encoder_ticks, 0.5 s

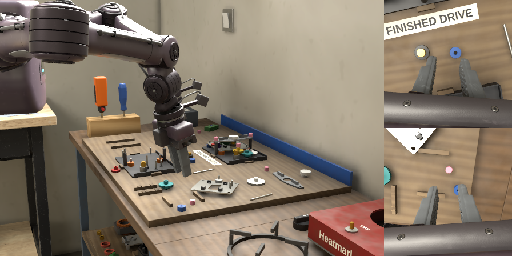R joints 109 68 -116 120 -67 -5 -60, 450 -268 112, 22 8 -97, 34 -94 0, 26. L joints 98 28 -109 100 -65 -13 -27, 535 80 87, 32 -4 -94, -13 -99 0, 30. Torso joints 727. Base. Camera 222 -1383 487, 21 95 -24, 98 -22 -1
3292,2825,725,3417,1280,1990,1371,26,3161,2369,808,3187,1308,1897,1743,30,727,0,0,2048

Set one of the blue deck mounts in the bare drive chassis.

3282,2882,679,3351,1366,2107,817,26,3135,2316,803,3122,1320,1881,1756,30,728,0,0,2048
